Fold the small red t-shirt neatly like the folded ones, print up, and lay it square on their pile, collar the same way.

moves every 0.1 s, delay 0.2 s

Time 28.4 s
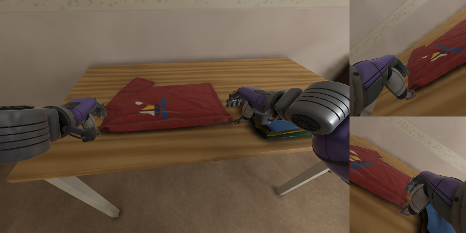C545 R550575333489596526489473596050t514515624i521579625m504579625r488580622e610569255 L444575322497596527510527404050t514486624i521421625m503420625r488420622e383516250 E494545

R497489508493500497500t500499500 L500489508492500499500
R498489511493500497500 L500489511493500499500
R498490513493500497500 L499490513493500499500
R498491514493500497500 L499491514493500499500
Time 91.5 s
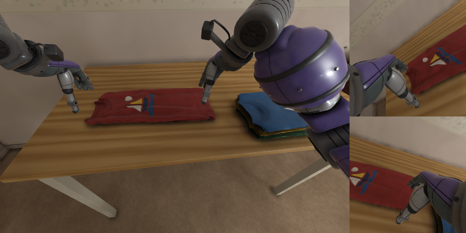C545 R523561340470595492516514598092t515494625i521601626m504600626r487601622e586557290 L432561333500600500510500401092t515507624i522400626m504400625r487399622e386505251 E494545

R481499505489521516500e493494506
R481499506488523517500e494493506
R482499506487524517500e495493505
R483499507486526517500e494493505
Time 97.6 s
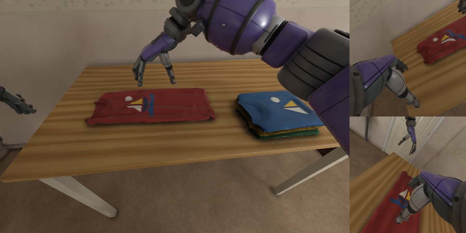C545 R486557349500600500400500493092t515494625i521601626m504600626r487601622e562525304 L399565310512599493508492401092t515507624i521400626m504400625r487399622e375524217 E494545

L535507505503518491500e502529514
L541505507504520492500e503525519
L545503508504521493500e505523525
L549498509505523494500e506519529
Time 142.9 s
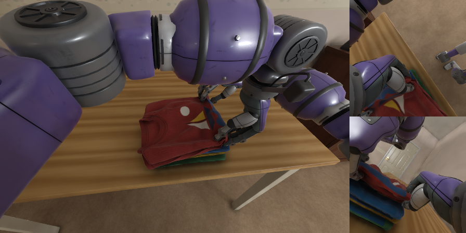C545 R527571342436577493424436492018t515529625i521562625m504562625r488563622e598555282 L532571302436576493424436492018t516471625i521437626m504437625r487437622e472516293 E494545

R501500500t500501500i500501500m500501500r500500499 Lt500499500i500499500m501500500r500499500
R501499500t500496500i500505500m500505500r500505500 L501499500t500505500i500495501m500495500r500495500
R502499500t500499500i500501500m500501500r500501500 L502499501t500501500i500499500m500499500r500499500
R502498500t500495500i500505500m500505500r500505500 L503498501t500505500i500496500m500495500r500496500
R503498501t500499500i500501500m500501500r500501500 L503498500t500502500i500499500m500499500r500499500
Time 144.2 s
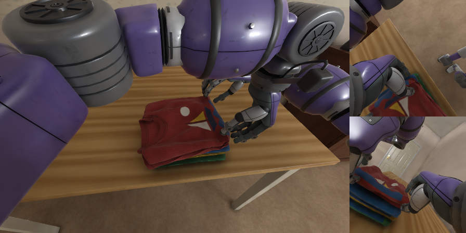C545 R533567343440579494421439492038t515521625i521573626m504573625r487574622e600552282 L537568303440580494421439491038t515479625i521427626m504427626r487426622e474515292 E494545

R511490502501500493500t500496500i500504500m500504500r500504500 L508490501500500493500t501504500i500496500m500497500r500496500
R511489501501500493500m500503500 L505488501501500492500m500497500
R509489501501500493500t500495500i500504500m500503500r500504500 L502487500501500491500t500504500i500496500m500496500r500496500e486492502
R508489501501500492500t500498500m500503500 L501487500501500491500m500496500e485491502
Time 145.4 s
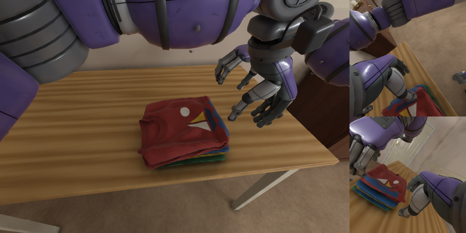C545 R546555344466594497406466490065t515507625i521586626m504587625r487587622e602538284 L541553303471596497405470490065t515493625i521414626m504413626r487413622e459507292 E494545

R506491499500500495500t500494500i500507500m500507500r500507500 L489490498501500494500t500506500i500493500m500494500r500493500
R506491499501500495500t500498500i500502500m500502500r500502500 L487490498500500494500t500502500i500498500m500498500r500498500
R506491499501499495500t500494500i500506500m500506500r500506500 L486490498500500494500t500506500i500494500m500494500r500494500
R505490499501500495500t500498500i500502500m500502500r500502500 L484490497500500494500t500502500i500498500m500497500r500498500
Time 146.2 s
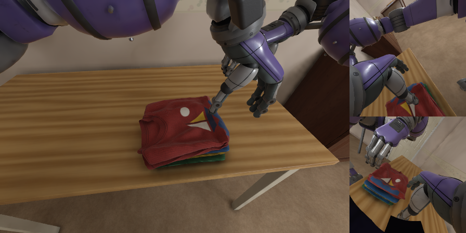C545 R551548343480598498403480490083t515497625i521596626m503596626r487596622e601532285 L531545301488599499401488490084t515503625i521404626m504404626r487404622e442507292 E494545

R503494499500500496500 L483494497500500496500
L492497498
R501499500
hold
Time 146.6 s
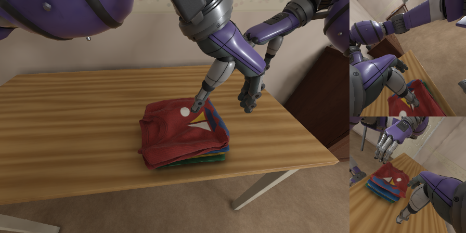C545 R553545342486599498401486490090t515494625i521600626m503599626r487600622e601530285 L523542300495600500401495490090t515506625i521400626m504401626r487400622e430508290 E494545

hold
R497503499 L499503501
R495506497500500499500 L498507502
R493509495500500498500 L497510503500500499500
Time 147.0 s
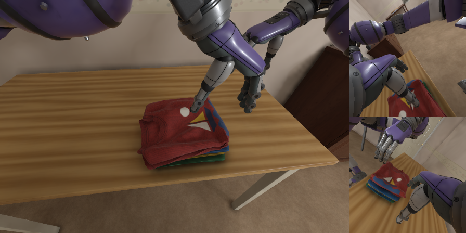C545 R552545342486599498402486490090t515494625i521600626m503599626r487600622e601530285 L523543300495600500401495490090t515506625i521400626m504401626r487400622e430508290 E494545

R492511494501500498500t500499500 L497512504t500501500i500499500m500499500
R491512493501500498500t500502501i499498501m501499500 L496514504500500499500t500498501i500501501m500501500
R491512493500500497500t500500499i499500500m501500500 L496515504500500499500t500500499i500501500m500499500
R490514493500500497500t500503501i500498500m500499500 L496516504t500497501i499503501m500501500
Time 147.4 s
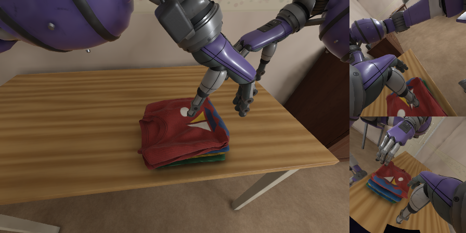C545 R549549340489599499401489490090t515494625i521600626m504599626r487600622e603532284 L522548302496600500401496490091t515506625i521399626m504401626r487400622e428512290 E494545

R489515493500500497500t500508502i500494501m500497500 L496517504500500499500t500491502i499505501m500503500
R490514493500500497500t500498500i500504499m500501500 L497516504500500499500t500502500i500496499m500499500
R491514493500500497500t500502500i500508498m500501500 L497516504500500499500t500498500i500495499m500500499
R492514495500500497500t500505500i500505499m500499500 L497516504500500498500t500495500i500498500m500501500e495508499
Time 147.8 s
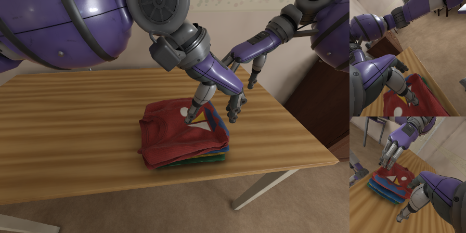C545 R545555337493600499401493490081t515499626i521592628m504598626r487600622e603533283 L520554303497600499401497490082t515501626i521405627m504403626r487400622e426516290 E494545

R494514496501500497500t501515501i500497501m500496500r500501500 L497516503t501487501i500504501m500503500r500499500
R496513497501500497500t500494499i500503499m500501500 L498514502501500499500t500506499i500498499m500498500
R498512498500500498500t500494499i500502499m500501500 L500514501t500506499i500497499m500498500
R499511500500500499500t500487498m500504500 L501512501500500499500t502512498m500497500
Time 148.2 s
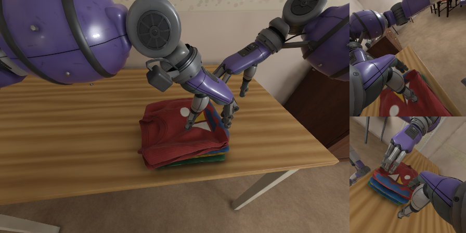C545 R542561335498600500401498490075t515507627i521597627m504596626r487601622e604535283 L519561305499600500401499490076t515494627i521403627m504403625r487399622e424520290 E494545

R500511500i500501499 L501511501t500505499m500498500
R500510500 L500511501
R500510500 L500511501
R501509500 L501510501
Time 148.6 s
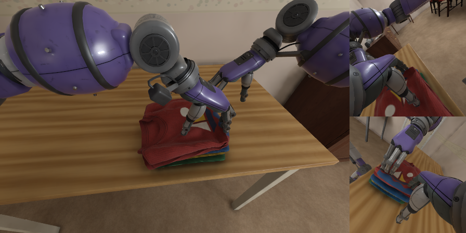C545 R542566335500600500401500490091t515494625i521600625m504600626r487601622e604537282 L519566305500600500401500490092t515506625i521399626m504400625r487399622e423524290 E494545

R501509500 L501509500
R501508500 L501508500
R501508500 L501507500
R502506500 L502506500
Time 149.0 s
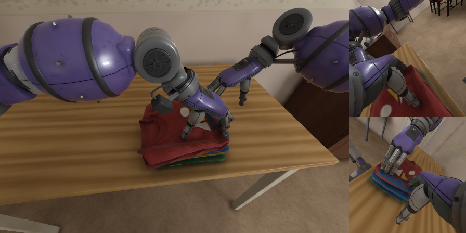C545 R542570335500600500401500490092t515493625i521601625m504600626r487601622e604538281 L520570305500600500401500490092t515506625i521399626m504399625r487399622e423526290 E494545

R502506500 L502505500
R502505500 L502504500r500502500
R502504500 L502504499t500495501i500503501m500502500r500505500
R502503501 L502503499t500491502i500505501m500503500
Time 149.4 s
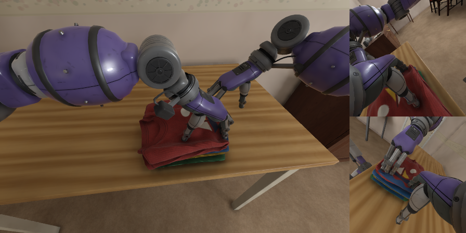C545 R543572335500600500401500490092t515493625i521601625m504600626r487601622e605539281 L520572305500600500401500490092t515506625i521399626m504399625r487399622e424528290 E494545

R502503501 L502502499t500490502i500506501m500503500
Lm500502500r500502500
R501501500 L500501500t500498500i500501500
Rm500500499 Lt500502499
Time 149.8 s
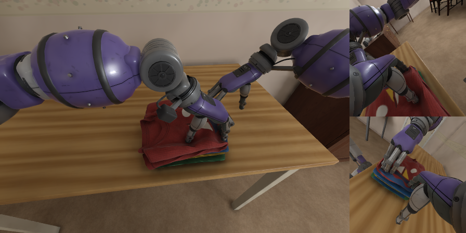C545 R544574335500600500401500490092t515493625i521601625m504600626r487601622e605540280 L521574305500600500401500490080t515498627i521404627m504402625r487404622e424528291 E494545

Lt500504499i500498499r500501500
Lt500505499
Lr500502500
Lt500503499
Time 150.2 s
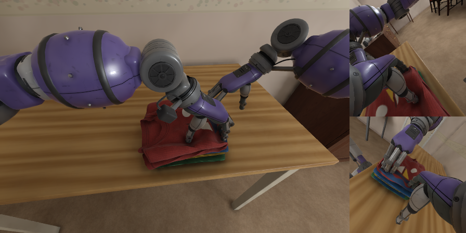C545 R544574335500600500401500490092t515493625i521601625m504600625r487601622e605540280 L521574305500600500401500490081t515500626i521404626m504403625r487405622e424528291 E494545

Rm500500501 Li500499500
Lt500502499
Lr500501500
hold
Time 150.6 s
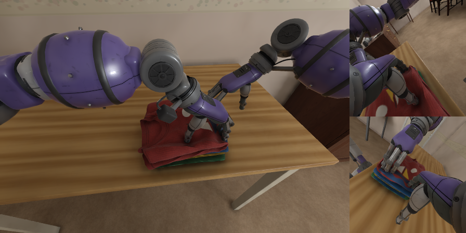C545 R544574335500600500401500490093t515493625i521601625m504601625r487601622e605540280 L521574305500600500401500490086t515503625i521402626m504403625r487406622e424528291 E494545

Li500501500
hold
hold
Lr500501500
hold
hold
Rm500499499
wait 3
Rm500500501
hold
R500499500
R500497500 L500497500
R500494500 L500494500
R500492500 L500491500e500492500
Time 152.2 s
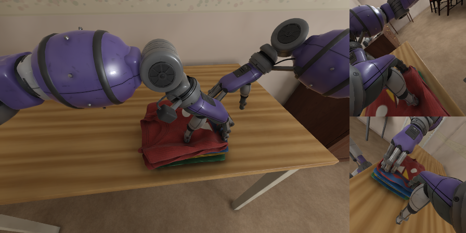C545 R544573335500600500401500490092t515493625i521601625m504600626r487601622e605540280 L521573305500600500401500490086t515504624i521403626m504403625r487408622e424528291 E494545

R500490500 L500490500
R500489500 L500489500t500503500i500497500m500497500r500492500
R500488500 L500488500r500491500
R500487500 L500488500
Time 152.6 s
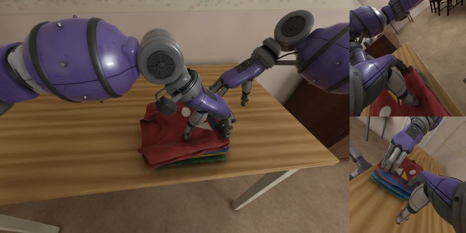C545 R544569335500600500401500490092t515493625i521601625m504600626r487601622e605538281 L521569305500600500401500490088t515505624i521402626m504402625r487406622e424525290 E494545

R500487500t500499500m500501500 L499487500
R503485498 L495484497500502500500
R506484497i500501501m500502500r500501500 L489483494500504500500
R510484495 L481483490500504500500
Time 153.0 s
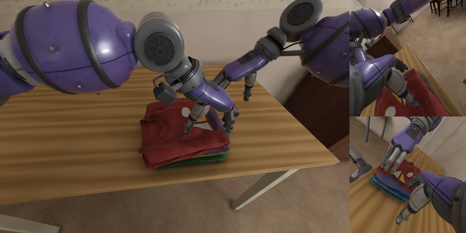C545 R544564335500600500401500490093t515493624i521601625m504600626r487601622e605537281 L521564305500600500400500490092t515507624i521400626m504400625r487399622e424523290 E494545

R514484493t500499500i500501501r500502500 L475483487500504500500e477492488
R516485492 L472486485500505500500
R516488492t500499500i500501500m500501500 L471490484500505500500
R516492491 L469494484499505501500
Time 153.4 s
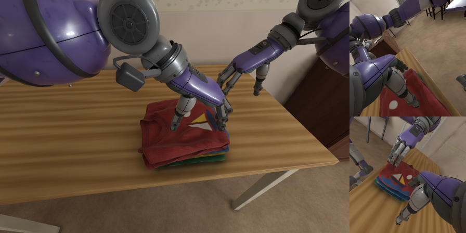C545 R549557333500600500401500490095t515492624i521602625m504602626r487602622e607534280 L512557300500600501400500496092t515507624i521400626m504400625r487399622e418521287 E494545

R516493491t500499500 L468496485499504501500
R516494491 L469498485499504500500
R517495490m500501500r500501499 L468499485500504500500e474503478
R516496490 L467499486500504501500e474501476
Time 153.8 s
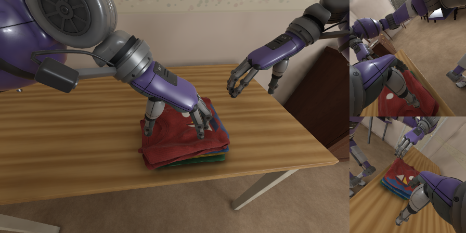C545 R556553329500600500401500490096t515491624i521603625m504603626r487603622e610533275 L499554294500600500400500503092t515507624i521400626m504400625r487399622e406522280 E494545

R517497490t500499500i500501500 L467499486499504501500
R516497490 L467499486499504500500
R515498490m500501500r500501500 L468500486500504500500
R515499490 L469500487500504500500
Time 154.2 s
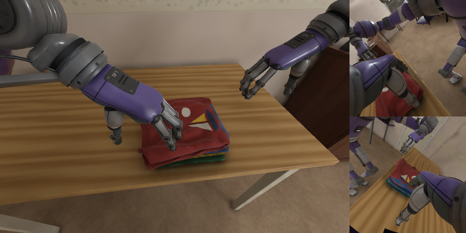C545 R563552324500600500401500490096t515490624i521603625m504603626r487604621e614532270 L485554287500600500400500509092t515507624i521400626m504400625r487399622e395523270 E494545

R514499491 L472500488499503501500
R512499492 L475499490499502501500
R510500494 L479500491500502500500
R506500496 L487500495
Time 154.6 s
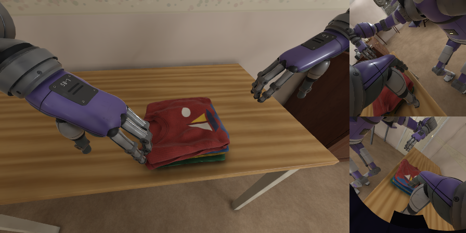C545 R569551320500600500401500490096t515490624i521603625m504604626r487605621e617531265 L472553282500600500401500514092t515507624i521400626m504400625r487399622e386526258 E494545

hold
hold
hold
L505502499500501501500t500498500i500501500m500501500r500502500
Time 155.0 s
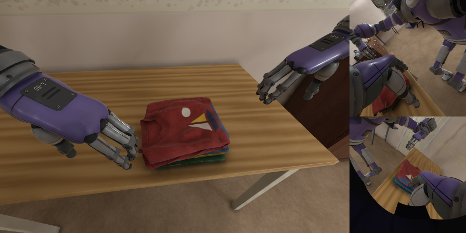C545 R571551319500600500401500490096t515490624i521602625m504604626r487605621e619531262 L467553280500600500401500516092t515507624i521400626m504400625r487399622e383527252 E494545

L509503498t500494501i500502500m500502500r500504500e504498508
L513504497500502500500t500498500i500501500r500501500e505496509
L515506497500503500500t500496501i500502500r500504500
L516507497500503500500t500483501i500510501m500506500
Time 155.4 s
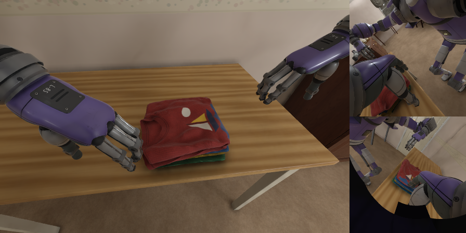C545 R571551319500600500401500490096t515490624i521602625m504604626r487605621e619531262 L471554280500600500402500517087t515503625i521402626m504401625r487402622e384526255 E494545

L517508497500503499500t500497500i500503500m500505500r500504500
L518510497500503499500t500501499i500502499m500505500r500504500
L519512497500503500500t500505498i500500499m500505500r500504500
L519512498500504500500t500500499i500503499r500504500
